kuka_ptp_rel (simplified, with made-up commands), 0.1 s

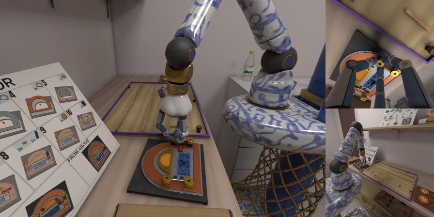R joints -7 34 30 110 -27 42 -129, 440 226 44, 2 -1 -100, -100 -4 -2, 14, tips 0 -15 146, 14 6 146, -13 9 146. Torso joints 550. Base. Camera 451 669 348, 5 -90 -42, -100 -6 1

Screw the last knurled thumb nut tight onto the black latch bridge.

PTP_REL {A1 -1.28, A2 -0.35, A3 -1.57, A4 -0.01, A5 0.96, A6 -0.23, A7 5.36}
GRIP(0.5)
